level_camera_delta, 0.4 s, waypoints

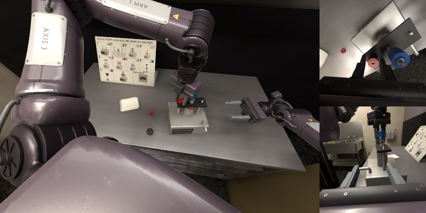R 313 425 287, -100 3 -3, -3 0 100, 64. L 93 394 324, 0 100 0, 73 0 -69, 32. Base. Camera 607, 0 81 59, 100 0 0

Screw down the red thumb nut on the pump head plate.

R500500500500500500500 L500500500500475500484 B500500500
